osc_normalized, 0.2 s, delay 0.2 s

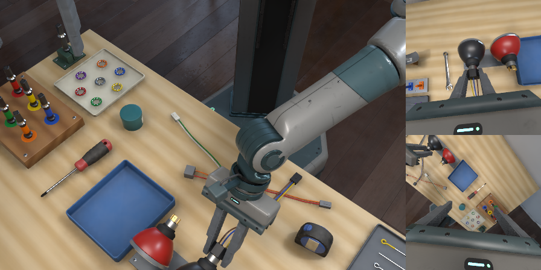R 571 -466 412, 0 0 -100, 0 -100 0, 128. L 785 -145 97, 37 -23 -90, -56 -83 -2, 31. Camera 1090 -150 910, -58 -5 -81, -8 100 0

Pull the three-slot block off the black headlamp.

[-0.001, 0.000, 0.000, 0.000, 0.000, 0.000, -1.00, -0.006, 0.005, 0.003, 0.015, -0.011, 0.047, 0.99]
